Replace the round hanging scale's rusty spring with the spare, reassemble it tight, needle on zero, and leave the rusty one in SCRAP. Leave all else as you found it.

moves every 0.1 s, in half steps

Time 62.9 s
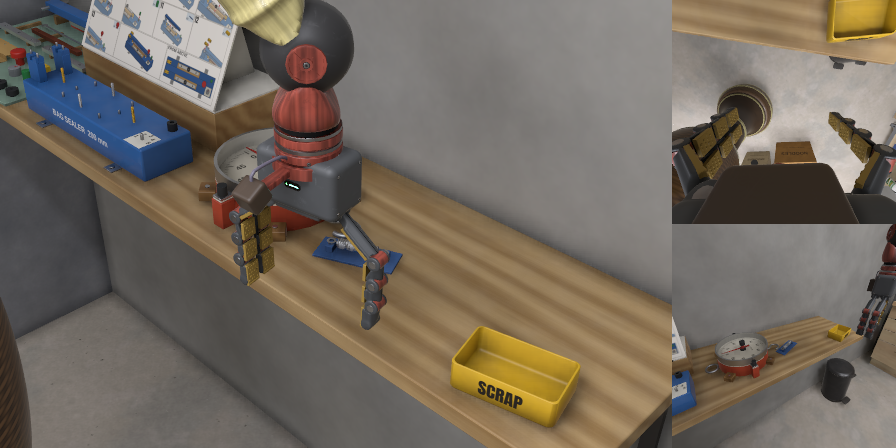C532 R493636431501600500581499441132e423488430

R496496499500500500460
R493498510500500500460
R487498525500500500460
R478500548500498500500
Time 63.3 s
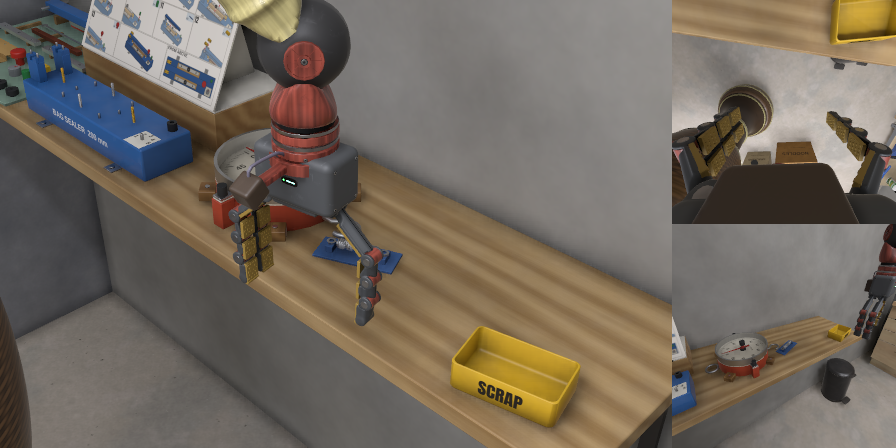C532 R492636435500600500581500441124e422488431

R470500571500496500460
R464500590500494500460
R460498599501492498460
R459500601501490498460
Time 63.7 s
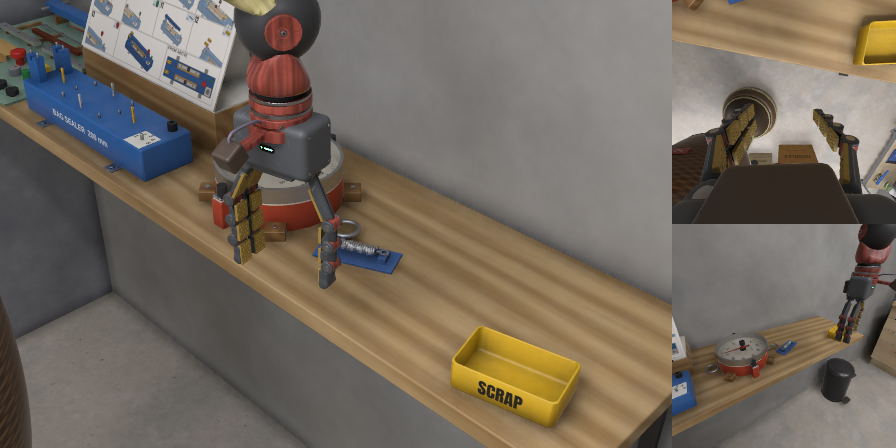C532 R485637453501600499584499445088e419487439

R457500599502490501460
R459502601502490501460
R459502601502492501460
R458502602502492501460
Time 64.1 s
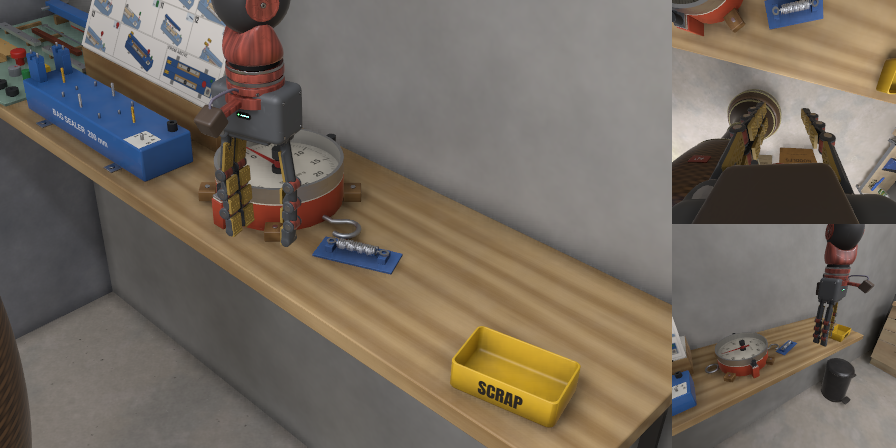C532 R477638474501600499587499451052e416487449

R458500602503490500467
R459500603503490500500
R461500602502490501500
R461504602502490501500
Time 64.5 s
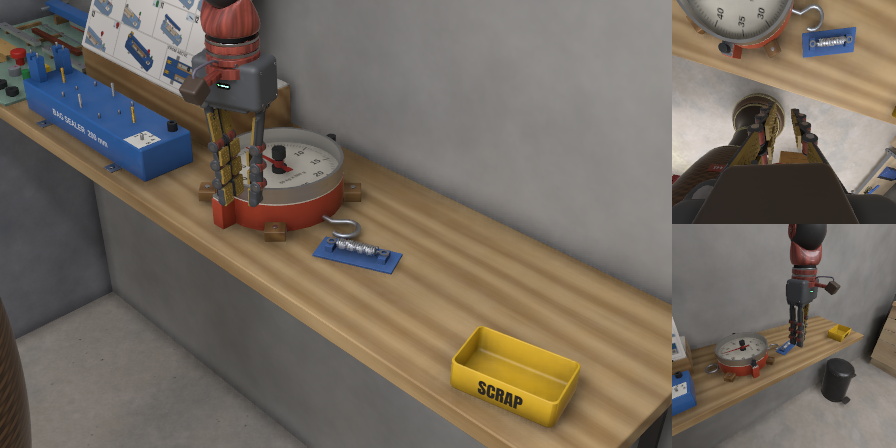C532 R469638496501600499590499457023e413488459

R460506602502490501500
R460510599502492501500
R462514596503492502500
R466516584503494502500
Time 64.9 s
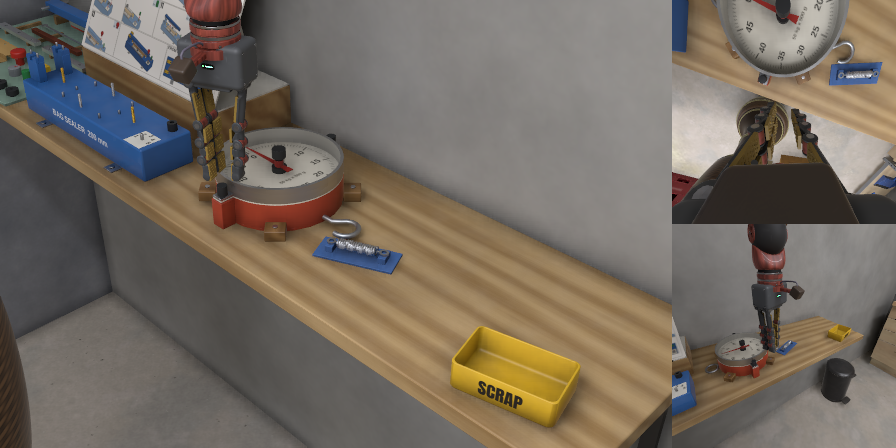C532 R461642516500600499593500462023e411491470

R473516569503496500500
R480512549
R485508531502498501500
R491502516
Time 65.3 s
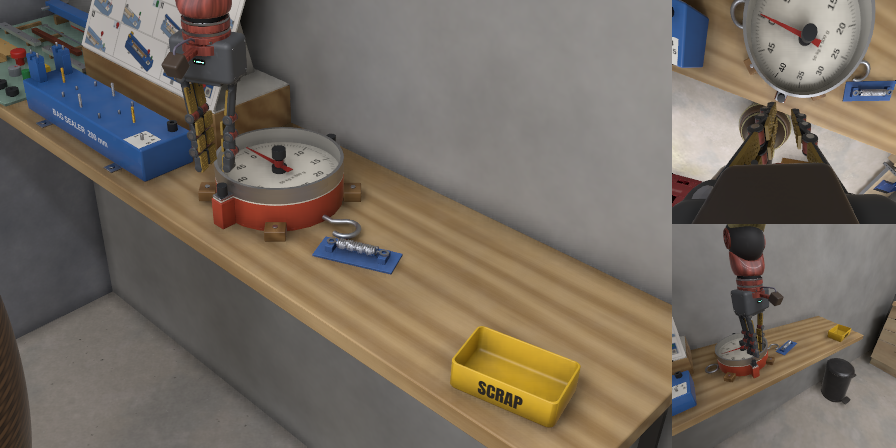C532 R457644526500600499593500464023e410495477

hold
hold
hold
hold
hold
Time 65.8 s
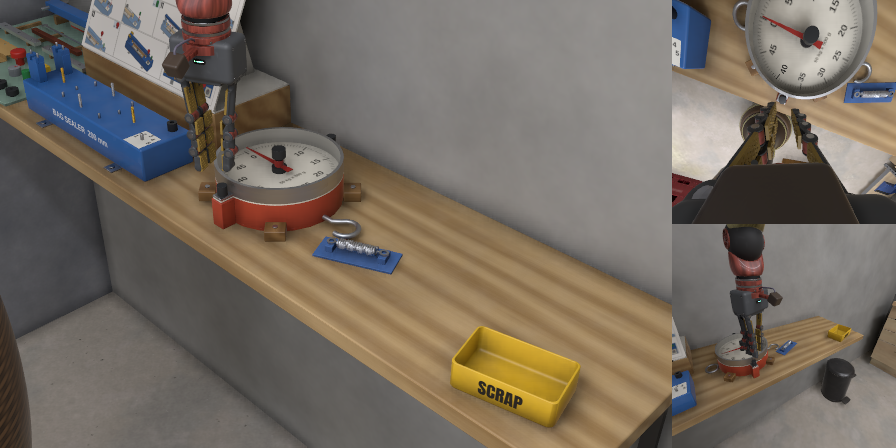C532 R457644526500600500593500464023e410495477

R500496497
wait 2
R500498497
R498508503
R499520509
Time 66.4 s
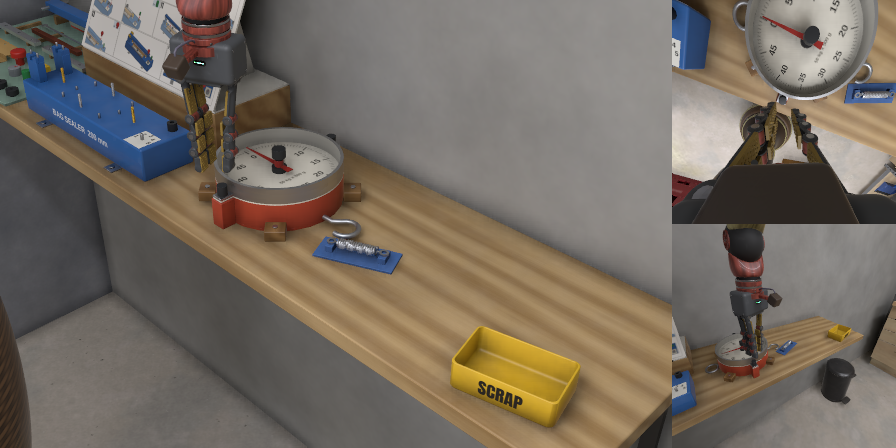C532 R457646527500600500593500464023e411495477

R497532508
R499536502
R498534499
R500528497
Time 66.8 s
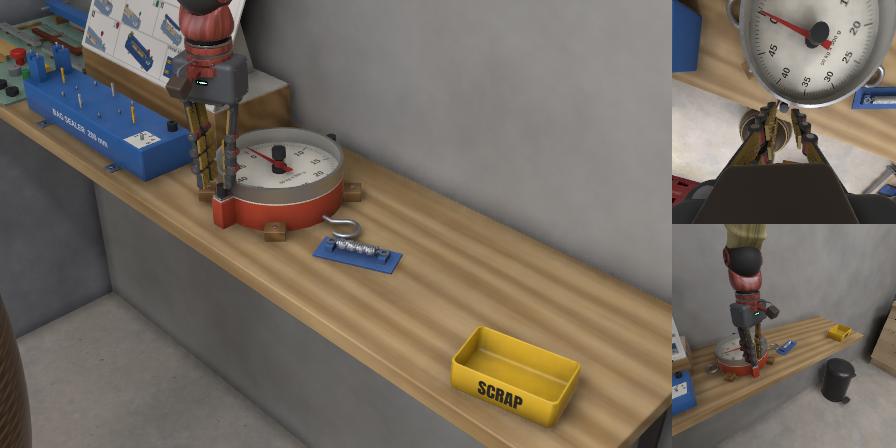C532 R457653528500600499593500464023e414500481

R500520497
R500514497
R498506499
hold
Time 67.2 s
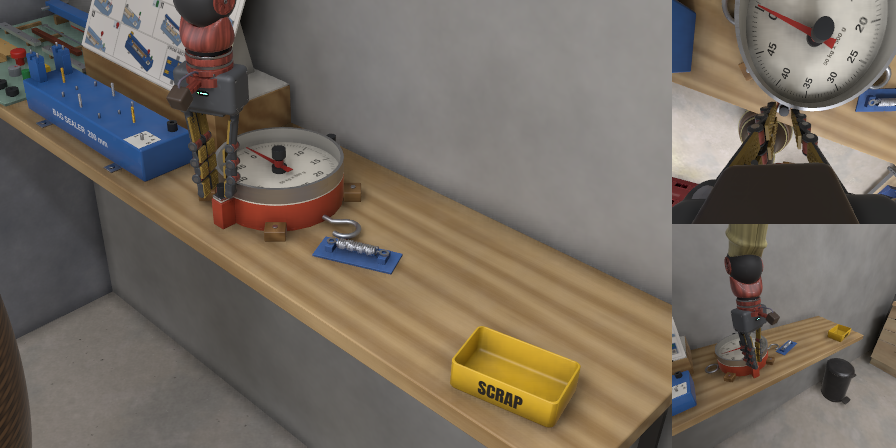C532 R457656528500600500593500464023e415502483

hold
R500498497500500500477
hold
hold
hold
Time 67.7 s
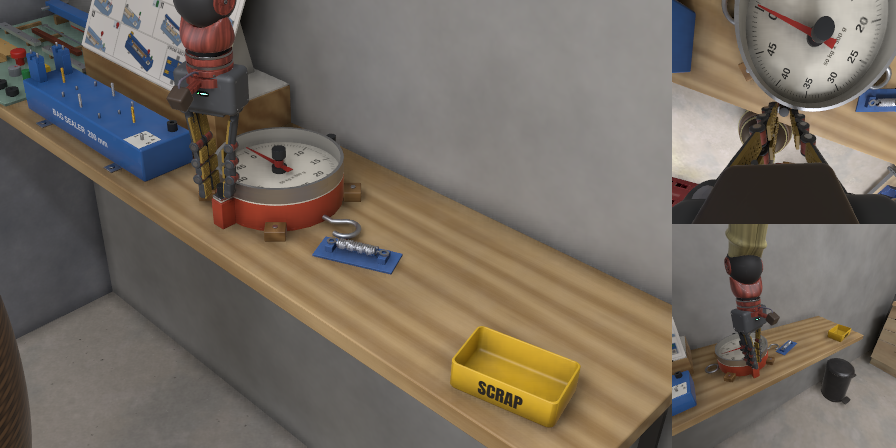C532 R457656528500600500593500464016e415502483

hold
hold
hold
hold
